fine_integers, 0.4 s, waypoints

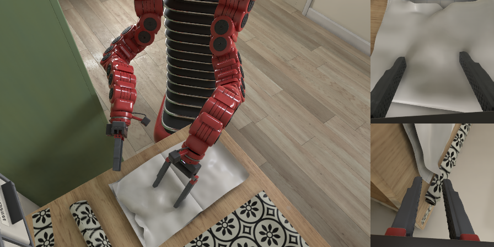R 730 -124 846, 91 15 -38, 36 16 92, 30. L 775 44 823, 58 -37 -73, -54 -84 1, 80. Camera 1039 149 1595, -56 -11 -82, -19 98 0
72989,-12446,84556,12865,16839,10315,2994,77473,4397,82307,26288,-7606,10443,8000

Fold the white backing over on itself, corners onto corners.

72921,-12617,83952,12067,16998,10043,2994,77474,4348,81118,26284,-7625,10497,8000
